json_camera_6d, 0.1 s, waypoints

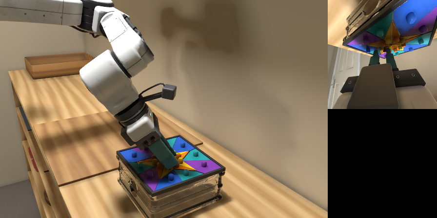R 12 106 621, 56 75 35, -9 -37 93, 22. Base. Camera 440, 2 -93 -37
{"arm": {"position": [0.012, 0.106, 0.621], "rotation": [-0.826, 0.546, 0.138, -0.087, -0.366, 0.927], "gripper": 0.022}, "base": [0.000, 0.000, 0.000]}

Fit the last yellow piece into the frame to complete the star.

{"arm": {"position": [0.010, 0.095, 0.619], "rotation": [-0.826, 0.546, 0.138, -0.088, -0.367, 0.926], "gripper": 0.022}, "base": [0.000, 0.000, 0.000]}
